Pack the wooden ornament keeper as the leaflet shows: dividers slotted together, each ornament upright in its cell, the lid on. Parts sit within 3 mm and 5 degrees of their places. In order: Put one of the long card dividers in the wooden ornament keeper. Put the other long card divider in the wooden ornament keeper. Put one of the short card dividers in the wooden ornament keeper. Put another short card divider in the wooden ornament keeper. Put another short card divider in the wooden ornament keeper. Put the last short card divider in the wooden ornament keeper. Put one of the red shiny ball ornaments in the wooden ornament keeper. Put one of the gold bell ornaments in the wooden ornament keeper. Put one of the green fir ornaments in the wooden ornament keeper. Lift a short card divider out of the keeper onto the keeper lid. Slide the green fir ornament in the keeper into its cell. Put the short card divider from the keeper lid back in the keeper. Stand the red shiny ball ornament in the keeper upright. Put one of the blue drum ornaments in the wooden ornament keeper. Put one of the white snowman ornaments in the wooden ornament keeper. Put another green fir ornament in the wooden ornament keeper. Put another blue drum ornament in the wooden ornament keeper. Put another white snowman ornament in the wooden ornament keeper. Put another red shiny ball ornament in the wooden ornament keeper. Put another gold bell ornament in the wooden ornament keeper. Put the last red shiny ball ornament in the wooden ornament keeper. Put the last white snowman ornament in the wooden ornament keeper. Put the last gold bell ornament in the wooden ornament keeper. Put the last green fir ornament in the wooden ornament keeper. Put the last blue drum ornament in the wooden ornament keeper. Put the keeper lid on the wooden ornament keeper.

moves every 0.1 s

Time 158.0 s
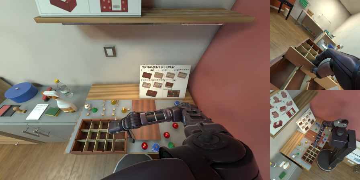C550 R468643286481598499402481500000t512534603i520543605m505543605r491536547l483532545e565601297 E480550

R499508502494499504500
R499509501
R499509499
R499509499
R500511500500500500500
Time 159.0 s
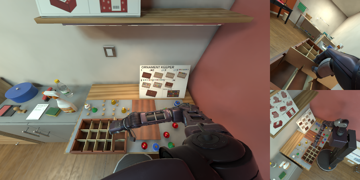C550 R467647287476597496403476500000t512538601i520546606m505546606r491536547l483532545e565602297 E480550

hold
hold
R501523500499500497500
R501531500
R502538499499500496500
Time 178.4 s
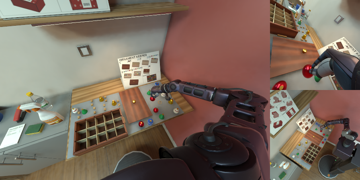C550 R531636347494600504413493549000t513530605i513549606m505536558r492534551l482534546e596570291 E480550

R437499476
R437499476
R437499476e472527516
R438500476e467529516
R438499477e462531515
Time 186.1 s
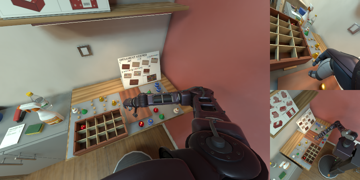C550 R490643327494600503413493550008t513525605i513554606m505536562r492533555l482533550e576581305 E480550

R566500521
R565500521
R564499521
R559499519
R553500517
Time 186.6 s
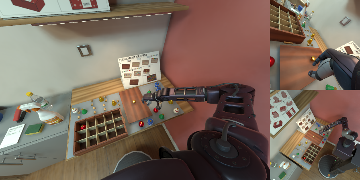C550 R522642337494600503413494550008t513525605i513554606m505536562r492533555l482533550e593565296 E480550

R551500516
R552500517
R555500518
R559500519
R561499519
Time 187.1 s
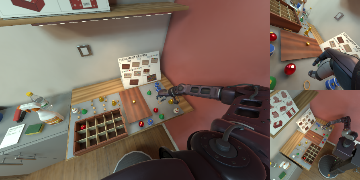C550 R550643346494600502414494550008t513525605i513554606m505536562r492533555l482533550e599561289 E480550

R562499520
R558500519
R548503515501500500500
R535508511
R519514506
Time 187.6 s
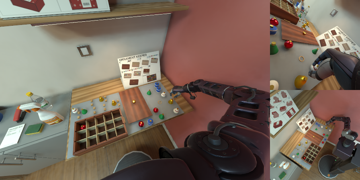C550 R575644354493600503413493550008t513525605i513554606m505536562r492533555l482533550e598565289 E480550

R508516503
R502511500
hold
R499500499
hold
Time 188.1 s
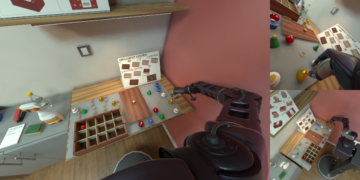C550 R580649356494600503413493550008t513525605i513554606m505536562r492533555l482533550e596569291 E480550

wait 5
R498499499
hold
hold
R499500500
R499507501e495511501
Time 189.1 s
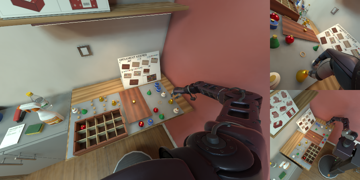C550 R579649356494600503413493550008t513525605i513554606m505536562r492533555l482533550e596569291 E480550

R499514502e491519502
R500517501e489521503
R500515501e489518503
R499513500501499499500e491516502
R498511499
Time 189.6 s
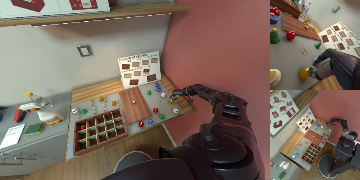C550 R580656357494600503413493549008t513525605i513554606m505536562r492533555l482533550e591578292 E480550

R499506499
hold
hold
hold
Rt500506500i500494500
hold
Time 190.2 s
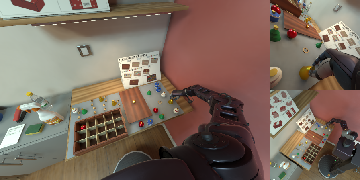C550 R580658357495600504413493549004t513527605i513551606m505536562r492533555l482533550e590580292 E480550

Rt500506500i501493500
Rt500502499i501496499
Rt500506498i501493498m500500499r500501499l500500499
R499500499m500500498r500500498l501500498
Rt501508498r500500497
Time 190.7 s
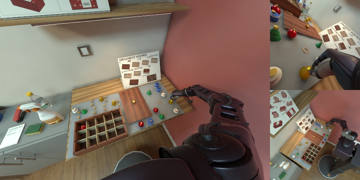C550 R580658357495600504413493549002t513528605i513549606m505536560r492534554l482533549e590580292 E480550

Ri501494498m500500498l501500498
hold
hold
R499490499t500507498m500500498r499501499l500501499
R498478499
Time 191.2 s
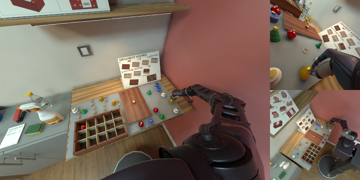C550 R580656357495600504413493549002t513529605i513549606m505536558r492534552l482533547e591579292 E480550

R496463498
R491455497
R479456493
R465464488
R450478483
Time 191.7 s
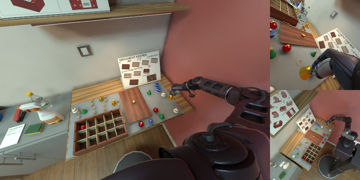C550 R569637354495600504413494549002t513529605i513549606m505536557r491534552l482534546e600564286 E480550

R439490480499500501500
R434497478
R434499478
R433499478
R432500478
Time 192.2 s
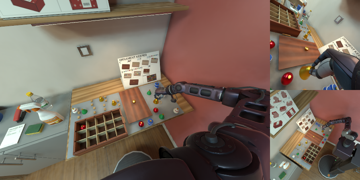C550 R541636344495600503413494549002t513529605i513549606m505536557r491534552l482534546e600563287 E480550

R432499478
R432500477
R433500478
R434500478
R434499479t502507498i501493498r500500499
